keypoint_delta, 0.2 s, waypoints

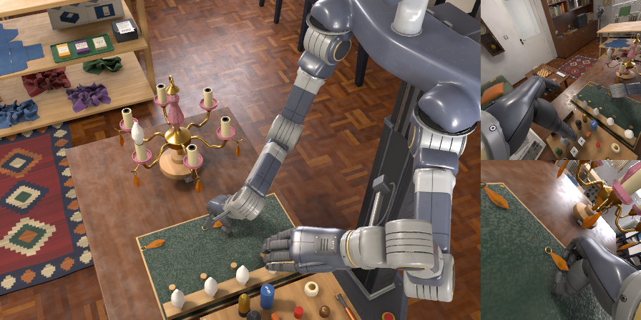R -59 1219 917, -1 100 0, -59 -1 81, 19, tips 17 23 106, 17 70 107, 7 44 74, -10 41 66, -21 39 60. L 112 786 537, -13 91 40, 98 16 -6, 96, tips 15 12 123, 21 -106 124, 4 -106 125, -13 -107 122, -28 -104 102. Base. Camera 1217, 0 72 70, 100 0 0

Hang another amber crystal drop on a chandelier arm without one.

R499501502498499501503500494t500500500i500500500m500500499r499500500l500500500 L500500500 B500500500
